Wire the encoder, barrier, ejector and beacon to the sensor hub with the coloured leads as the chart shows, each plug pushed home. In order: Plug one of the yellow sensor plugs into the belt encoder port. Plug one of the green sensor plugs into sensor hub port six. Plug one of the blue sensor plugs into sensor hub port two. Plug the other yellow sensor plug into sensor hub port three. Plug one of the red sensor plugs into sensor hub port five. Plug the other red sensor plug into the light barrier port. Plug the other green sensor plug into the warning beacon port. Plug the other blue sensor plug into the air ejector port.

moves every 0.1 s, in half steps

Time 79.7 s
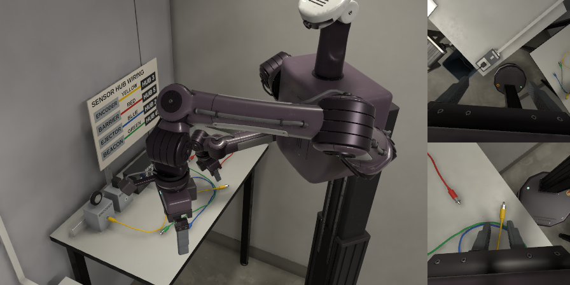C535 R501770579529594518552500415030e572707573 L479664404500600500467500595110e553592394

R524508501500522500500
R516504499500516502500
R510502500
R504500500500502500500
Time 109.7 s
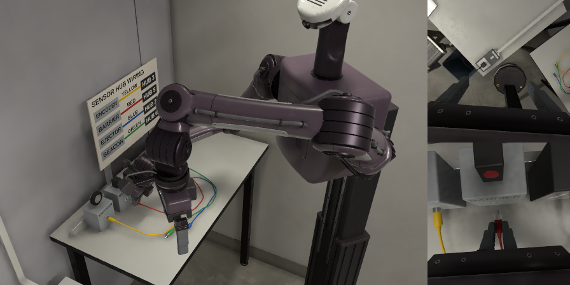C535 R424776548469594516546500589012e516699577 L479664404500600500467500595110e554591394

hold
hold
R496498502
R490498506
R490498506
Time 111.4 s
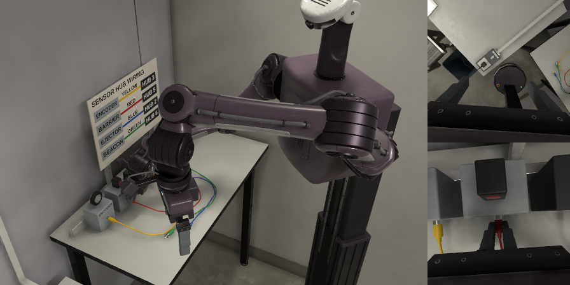C535 R419776550471594515545499589013e511697574 L480663403500600500467500595110e553592394

hold
R492498504500500504518
R498498502
R500498500
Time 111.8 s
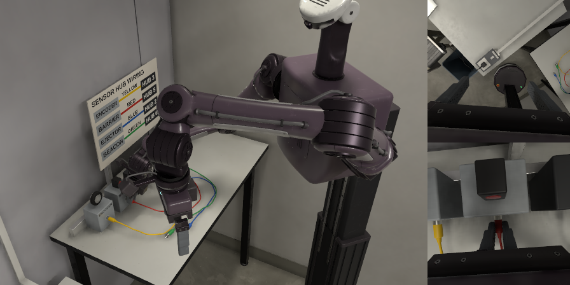C535 R419776550471594516546499589013e512698574 L479664403500600500467500595110e553592394

hold
hold
hold
hold
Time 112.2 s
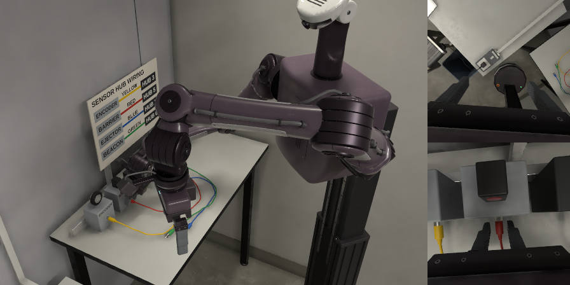C535 R418776550470594515545500589031e512698575 L479664404500600500467500595110e554591394

hold
hold
hold
hold
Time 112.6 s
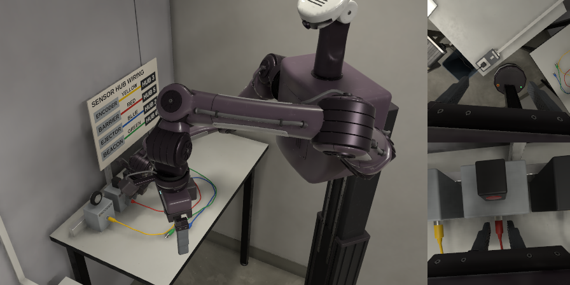C535 R418776550469594515545500589031e512698575 L479663404500600500467500595110e554591394

R508476498
R516456493500496500500
R524454487500482500500
R531464483500470500500
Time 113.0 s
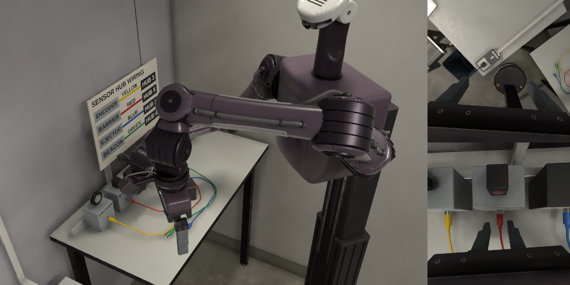C535 R421769549468594513540500592031e515699577 L479664404500600500467500595110e554591394

R535474479500466500500
R539480475500464500500
R539486473500464500500e511492524
R541492472500464500500
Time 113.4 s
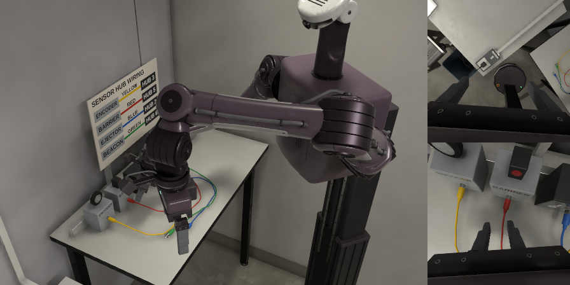C535 R429765543466594505514500599031e520698583 L479663404500600500467500595110e554591394

R543496472500462500500
R543498472500462498500
R541498472500464498500
R543498472500464500500
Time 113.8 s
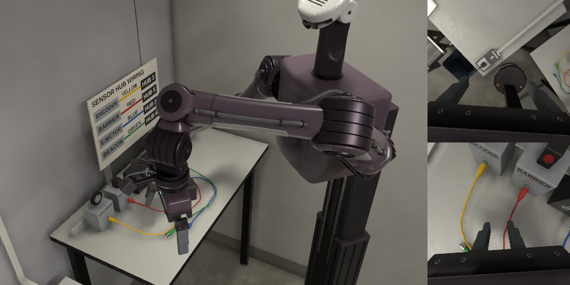C535 R438764536466594494482500598031e523696588 L479664404500600500467500595110e554591394

R543500470500462500500
R543502472500462500500
R541504472500464500500
R541506472500464500500
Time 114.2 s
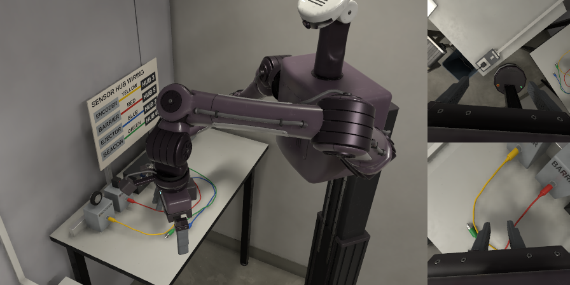C535 R447765530469594485455500589031e526694593 L479664404500600500467500595110e554591394

R541508470498464500500
R543510472500464500500
R541512474500464500500
R539514475500464500500
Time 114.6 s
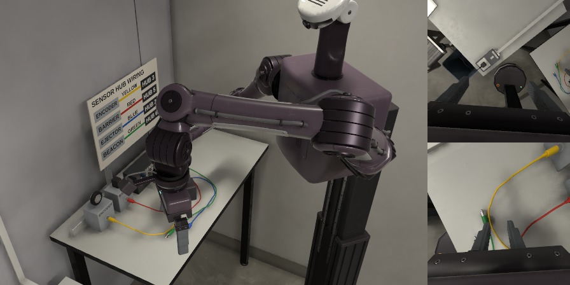C535 R455768525474594478435500576031e527693595 L479664404500600500467500595110e554591394

R533514477500468500500
R527512481500472500500
R521510485500478500500
R518508489500486500500
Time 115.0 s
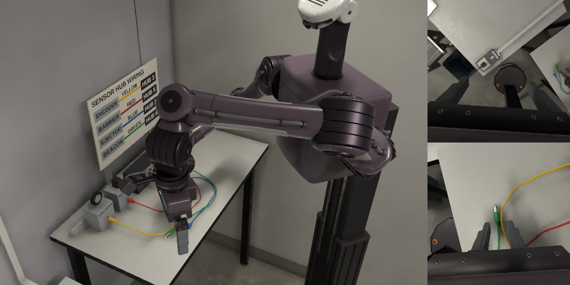C535 R461771520480594473419500559031e526692595 L479664404500600500467500595110e554591394

R512504496500492500500
hold
hold
hold
R494510488500502500500
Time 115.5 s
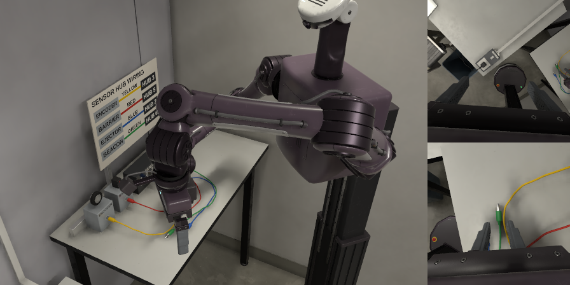C535 R462771520480594472418500557031e526692595 L479664404500600500467500595110e554591394

R487524478
R489534480500502500500
R496536490500504500500
R500534496
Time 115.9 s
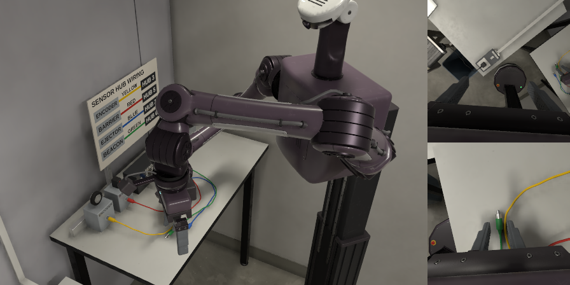C535 R459778516480594473419500559031e525696590 L479664404500600500467500595110e554591394

R502528500
R504520500
R502512500
R502506500
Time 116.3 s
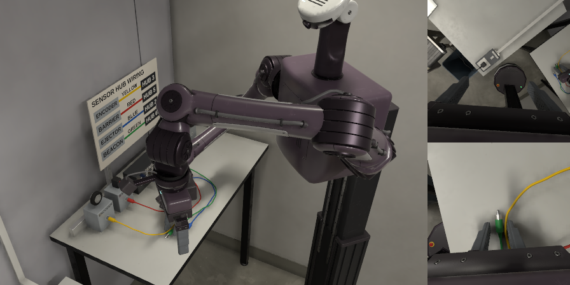C535 R460783516480594473419500559031e525697588 L479664404500600500467500595110e554591394

hold
hold
R502498500500500500469
hold
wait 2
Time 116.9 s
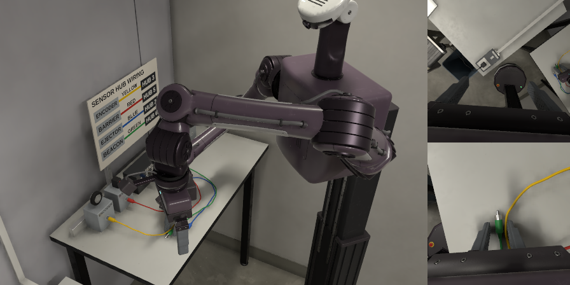C535 R459784516480594473419500559031e525697588 L479664404500600500467500595110e554591394

hold
hold
hold
hold
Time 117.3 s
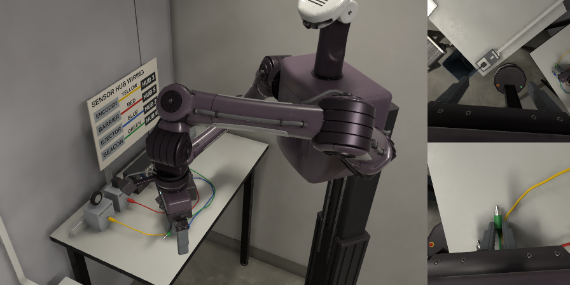C535 R459784516480594473419500559013e525697588 L479664404500600500467500595110e554591394

hold
hold
R504478510
R507454518500502500500
R509432528500510500500
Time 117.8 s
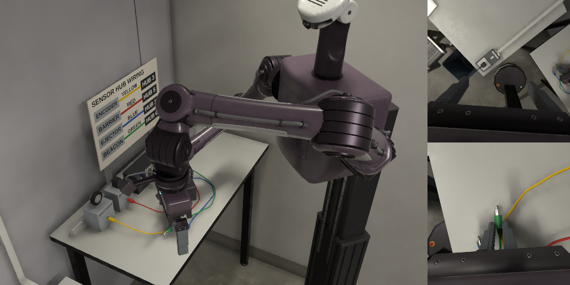C535 R460779518480594473420500560013e526695591 L479664404500600500467500595110e554591394

R511418536500520500500
R514412544500524500500
R516412553500526500500
R519422567500526500500
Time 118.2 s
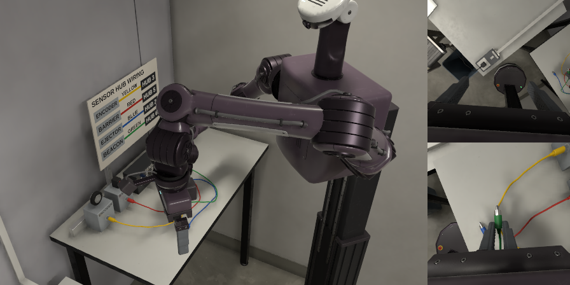C535 R462760527475594476431500572013e530688601 L479664404500600500467500595110e554591394

R519434579500526498500
R521454587500526498500
R523470589500524500500
R525482589500522500500e555448538
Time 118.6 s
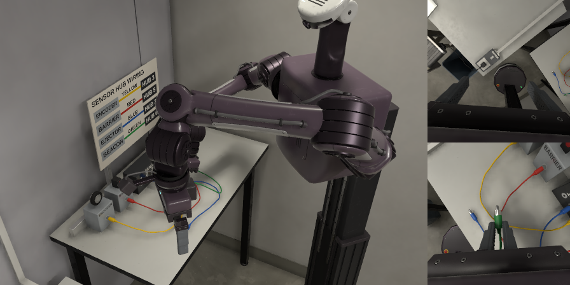C535 R467750546471594481446500584013e537672614 L479664404500600500467500595110e554591394

R525490591500524500500e575482519
R528498597502526500500e586498509
R528500601502526500500e586500501
R526498603502526500500e589516485
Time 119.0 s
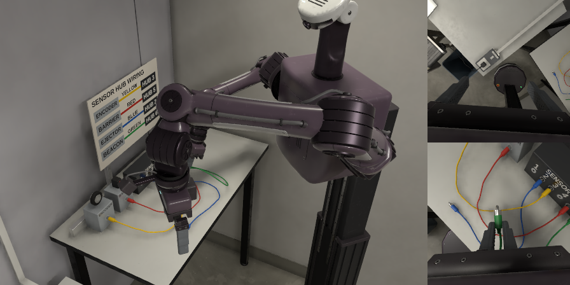C535 R471749564469594486460501592013e556669617 L479664404500600500467500595110e554592394

R526498605502526500500e591540465
R528500605500526500500e580544457
R528502603500526500500e562540458
R528502601502526500500e545522470
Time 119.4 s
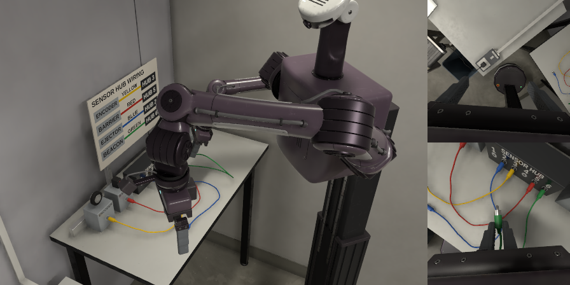C535 R477749590466594493481501598013e574677608 L479664404500600500467500595110e553592394

R526500601502526500500e533522473
R526502603502526500500e523522473
R528508601500526500500e515512483
R528512599500526500500
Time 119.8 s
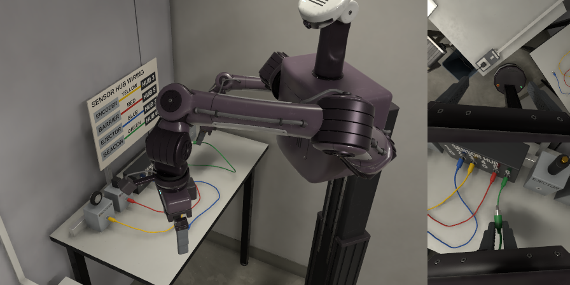C535 R483750613466594500501501600013e581681603 L479664404500600500467500595110e553592394

R528516601502528500500
R526522601502526500500
R526528597500526500500
R524534595500526500500
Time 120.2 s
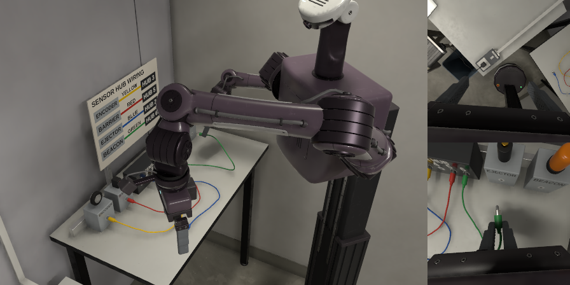C535 R489755635467594507521501598013e580680603 L479663404500600500467500595110e553592394

R520540593502526500500
R509546588502526500500
R499552576502524500500
R486550559502520500500
